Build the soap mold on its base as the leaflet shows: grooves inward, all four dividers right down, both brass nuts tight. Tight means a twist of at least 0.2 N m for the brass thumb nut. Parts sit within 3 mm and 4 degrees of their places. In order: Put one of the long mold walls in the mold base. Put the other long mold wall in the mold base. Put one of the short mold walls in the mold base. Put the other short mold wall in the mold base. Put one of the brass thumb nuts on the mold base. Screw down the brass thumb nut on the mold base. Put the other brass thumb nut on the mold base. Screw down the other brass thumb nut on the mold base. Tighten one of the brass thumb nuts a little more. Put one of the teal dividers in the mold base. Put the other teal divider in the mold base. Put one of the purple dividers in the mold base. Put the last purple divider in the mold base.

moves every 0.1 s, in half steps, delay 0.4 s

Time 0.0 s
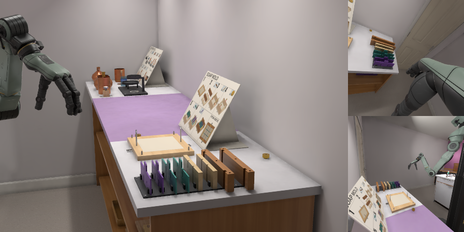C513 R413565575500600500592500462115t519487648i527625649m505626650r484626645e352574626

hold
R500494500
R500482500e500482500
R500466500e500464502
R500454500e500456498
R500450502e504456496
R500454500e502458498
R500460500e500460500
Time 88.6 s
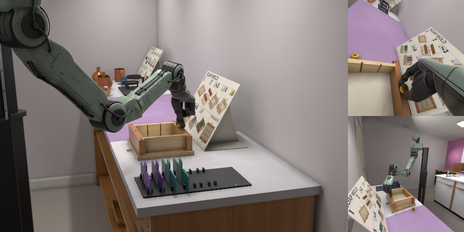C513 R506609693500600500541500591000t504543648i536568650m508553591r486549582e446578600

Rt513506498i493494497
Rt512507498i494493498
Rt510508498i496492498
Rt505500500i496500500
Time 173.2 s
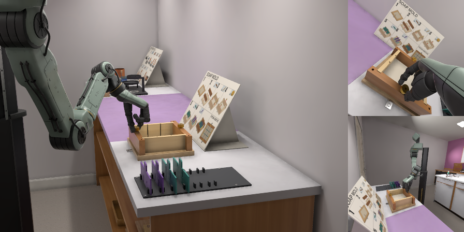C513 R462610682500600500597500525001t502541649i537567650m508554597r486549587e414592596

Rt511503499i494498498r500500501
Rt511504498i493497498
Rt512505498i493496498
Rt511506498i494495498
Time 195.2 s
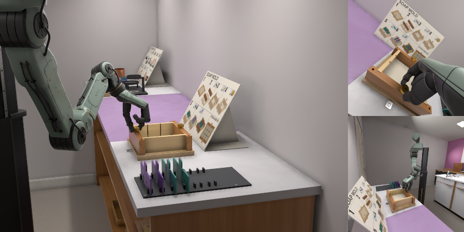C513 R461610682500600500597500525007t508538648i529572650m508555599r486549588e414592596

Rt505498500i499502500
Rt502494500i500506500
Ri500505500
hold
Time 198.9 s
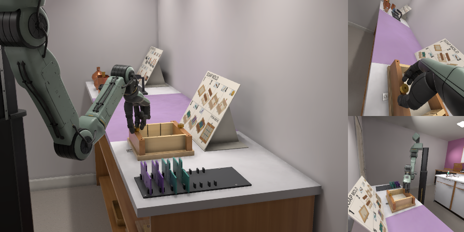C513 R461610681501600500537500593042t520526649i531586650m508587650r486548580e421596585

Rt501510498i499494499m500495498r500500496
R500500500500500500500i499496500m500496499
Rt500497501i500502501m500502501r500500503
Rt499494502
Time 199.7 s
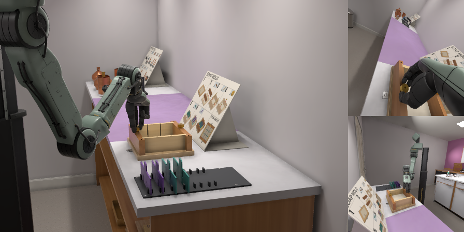C513 R461610681500600500521500598026t520535647i530579649m508580649r486548577e423596586

Rt500507500i500495500m500495500
Rm500495500
Rt500505500i500495500m500495500
Rt500500499i500495500m500495500
Ri500495500m500495500
Rt500507498i500497499m500497499r500500499
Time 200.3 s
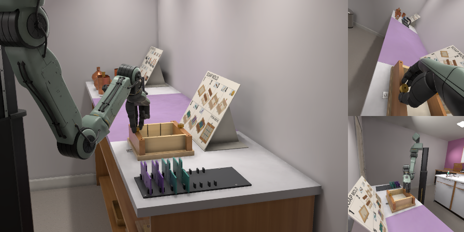C513 R461609681500600500522500598028t519533649i530580650m508580650r486548580e423595586

R500500498t502521494i499492497m499493496r500500497
Rt504533488i498486494m499487493r500500496
Rt504535487i497484494m499485493r500500496
R500498500500502500500t503533487r500500496
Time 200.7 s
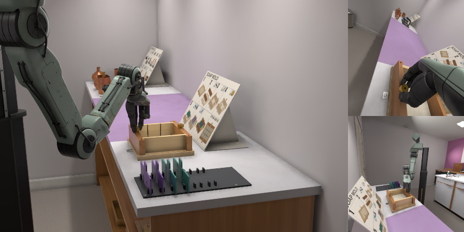C513 R461609681500600500522500598021t519535648i531575651m508575650r486548580e423595586

R500498500500508500500i497484494r500500497
R502498500500516500500r500501497
R502498500500524500500r500501497
R500498500500528500500
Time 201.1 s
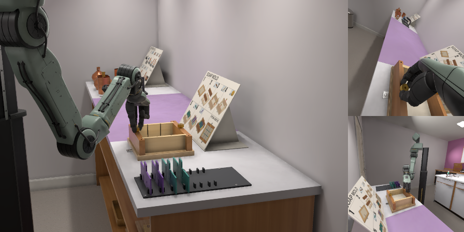C513 R461610681500600500522500598016t520539648i531574650m508574649r486548575e423596586

R500498500502528500500t505532487r500501497
R502498500500528498500
R502498500500528498500
R502498500500528500500t509532487m499484492r500501498
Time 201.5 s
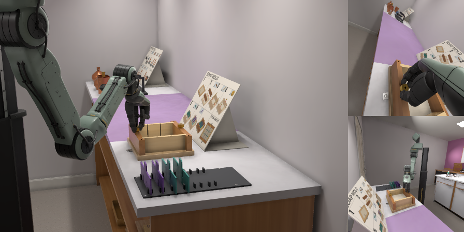C513 R461610681500600500535500594016t518539648i531574649m508575649r486549571e422596585

R502498500500526500500
R502498500500524500500
R502498500500522500500t512532487r500501500
R504498500500518498500
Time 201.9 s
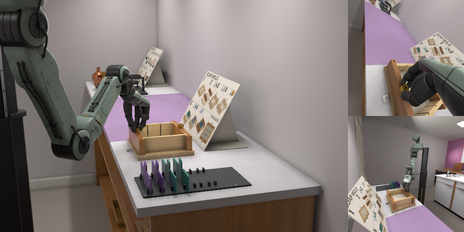C513 R461610681500600500554500584016t514539648i531572649m508575650r486550569e419597586

hold
R502498500500504500500
Rt513532487
hold
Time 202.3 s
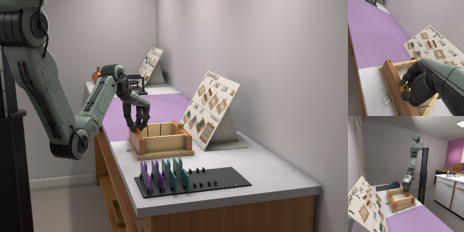C513 R461610681500600500567500574015t514539648i531572649m507575649r486551567e417596587

hold
R502498500500510500500t514533487i496485494m500485494
R504496500500520500500
R502496500500526500500
R502498502500526500500t514533487i497483494
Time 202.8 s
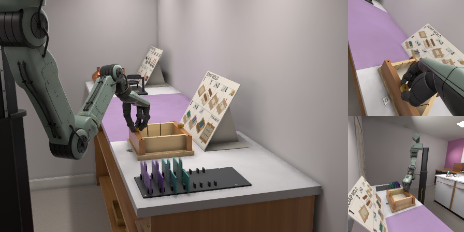C513 R461610681500600500569500572015t515539648i532573649m507574649r486552567e417596587

R502498502500522500500
R502498500500518500500t516533486
R502498500498512498500
hold
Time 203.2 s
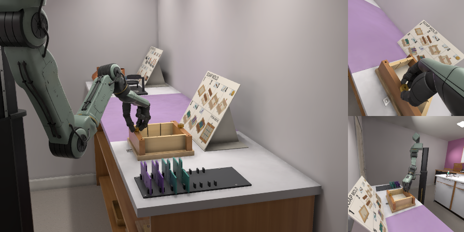C513 R461609681500600500577500563015t515539648i531574649m507574649r486552567e416596588

R502498502500502500500
Rt517534486i495483493
R502498500500504500500
R502498502500510500500
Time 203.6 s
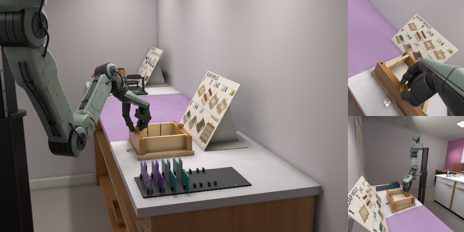C513 R461609681500600501584500554015t515539648i532573649m507573649r486552567e415595590

R502498502500518500500
R502498500500524500500t518534485
R502498502500526500500
R502498502500522500500
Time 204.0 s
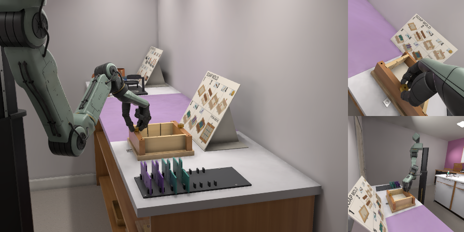C513 R461609681501600500585499553015t515539648i532573649m507573649r486552567e415595590

R500498500500516500500
R500498502
Rt518534485i497481493m500489495
hold
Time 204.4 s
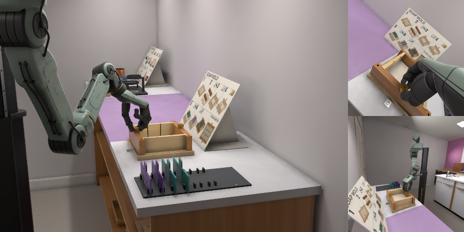C513 R461609681500600500592499540015t515539648i531573649m507573649r486552567e414594593

hold
R498496506500502500500t509518495i498490497m500495498
Rt499500500i499500500m499500500
R498496506
Rt501500500i500501500m500500499
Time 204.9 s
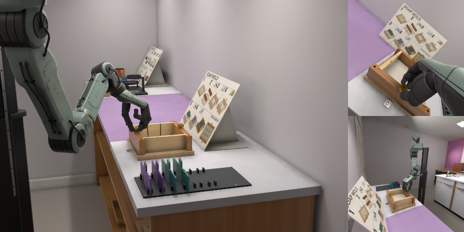C513 R461609681501600500594499534015t518538648i531575650m508571648r486552567e414594593

Rt502500500i500501500m500501500
R498496502i500502500
R498482502t503496499i500505500m500504500r500500501
R502464502500498500500t504492499i500508500m501510500r500498505
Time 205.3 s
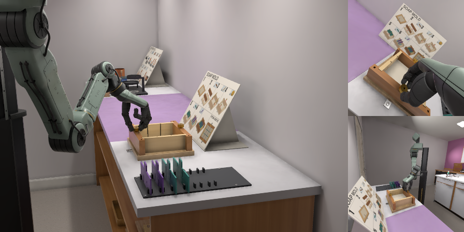C513 R461609681501600500594499533019t515536649i530575650m507572649r486552567e414593594

R518452503508488495500t503493500m501510500r500497508
R539450505515478491500t501499501i500501500m501503501r500497508
R561462509521464486500t500501501i500499500m500501501r500499506
R581478516521454482500r500500504
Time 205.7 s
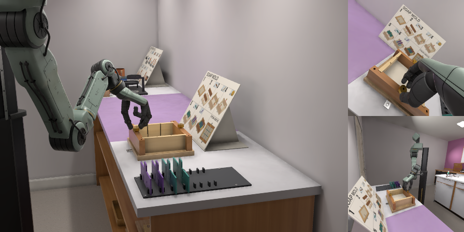C513 R461606682501600501594499533025t517533648i530579650m507575649r486552568e414593595

R598492520513448483500
R604502526501446486500
R598510526488450495500r500500501
R588514525480456504500
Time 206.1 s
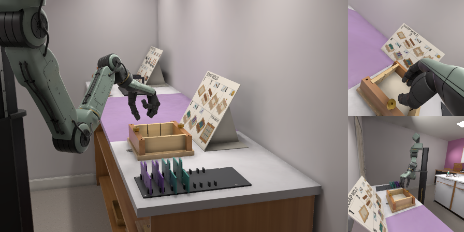C513 R472597684508599513585487551034t519529649i530582650m508582650r486548578e418593593

R576518522479462508500
R562520517481468510500
R541520511487480509500
R525518506494492504500
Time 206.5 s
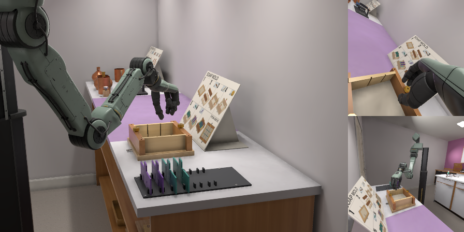C513 R493597690508599512558485580034t519530649i530582650m508583650r486549580e431590593

R512512503
hold
R500502500500500500500
hold
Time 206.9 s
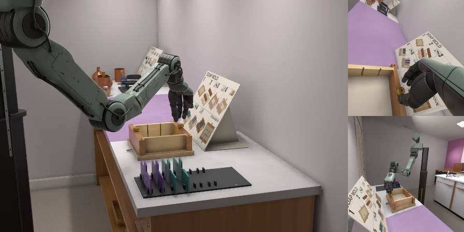C513 R505602693500600500541500591034t519530649i530582650m508583650r486549580e446578601

hold
hold
R498506500
R498514500
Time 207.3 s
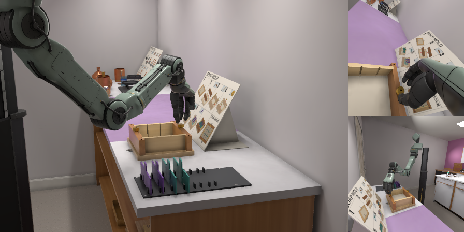C513 R506603693500600500541500591034t519530649i530582650m508583650r486549580e447576601

R500520498
R500522500
R500520500
R500516500
hold
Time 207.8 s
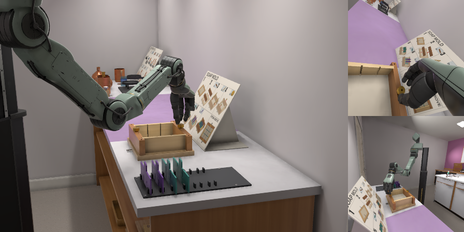C513 R506605693500600500541500591034t519530649i530582650m508583650r486549580e447577601

R500504498
hold
hold
hold
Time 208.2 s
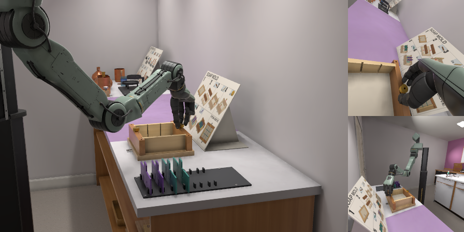C513 R506609693500600500541500591034t519530649i530582650m508583650r486549580e446578600

R500498500
Rt500503500i500499500m500498500
R500498502t500506500i500495500m500495500
Rt500506500
Rt500505500i500495500m500495500
Rt500500499i500495500m500495500
Ri500495500m500495500
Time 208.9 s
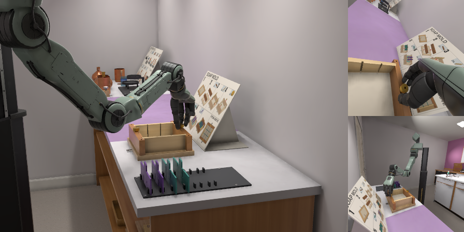C513 R506609693500600500541500591033t519530649i530582650m508582650r486549580e446578600

Ri500498500m500498500
Rt501514497i499495498m500495497r500500498
Rt503528492i498490496m500490495r500500496
Rt504536487i498485494m499485493
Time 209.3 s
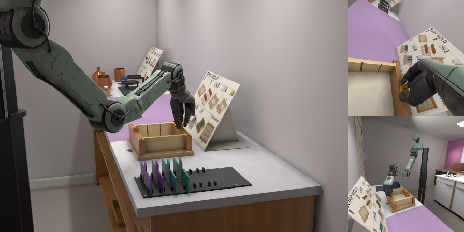C513 R506609693500600500541500591022t520535649i531576650m508576650r486549580e446578600

Ri498484494r500500496
R500498500500508500500i498483494m499484493r500500497
R500498500500518500500r500500497
R500498500500524500500r500501497
R500498500500526500500t503530488i497487495m500486494r500501497
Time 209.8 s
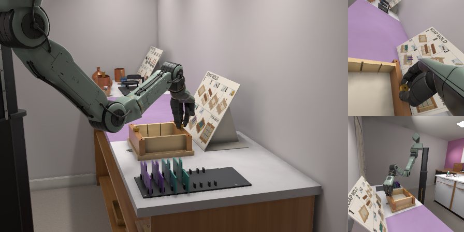C513 R506609693500600500541500591017t520538648i531574650m508574649r486549576e446578600

R500498500500528500500t504531488i496486495r500501497
R500498500500530498500m500485493r500501497
R500498500500528498500t506531488
R500498500500526500500i497485495r500501498
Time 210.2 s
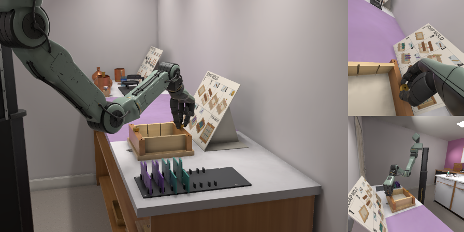C513 R506609693500600500551500586016t519538648i532573649m507574649r486549572e444579600

R500498500500524500500t507533487m499484493r500501499
R500498500500524500500
R500498500500520500500
R500498500500516498500i498484494
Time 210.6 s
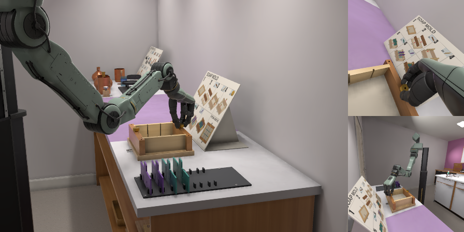C513 R506609693500600500568500573016t518538648i531573649m508574650r486550569e441580602

hold
R500498500500504500500
hold
hold
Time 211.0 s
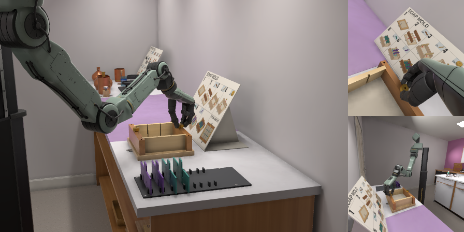C513 R506609693500600500580500560016t518538648i531573650m508574650r486551568e439580603

R500498500500510500500t509533487i496485494m499483492
R500498500500520500500
R500498500500524500500
R500498500500526500500
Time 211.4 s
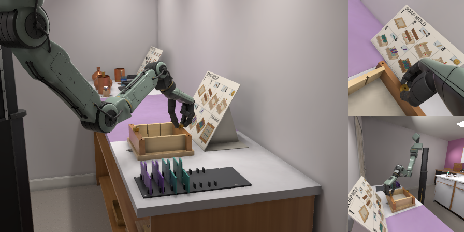C513 R506609693500600500583499556016t517538648i532573649m508574650r486551568e439579604

R500498500500522500500
R500498500500516500500
R500498500500510500500
Rt510533486m498483492
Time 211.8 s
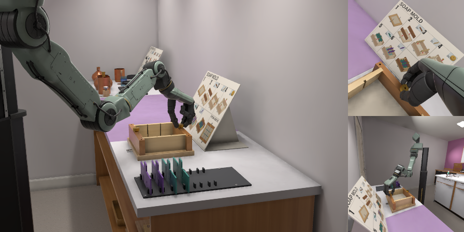C513 R506609693500600500589500546016t518538648i531573649m509574650r486551568e438579605

hold
hold
R500498498500510500500
R500498498500518500500
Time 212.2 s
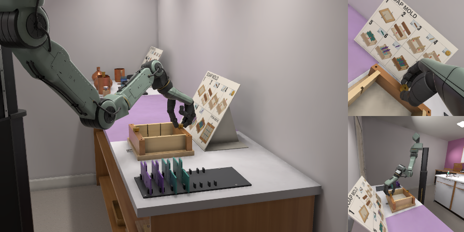C513 R506609693500600500594500535016t517538648i531573649m509574650r486551568e437577607

R500498500500522500500
R500498500500524500500
R500498500498520500500
R500498500498516500500t511533487i497484494
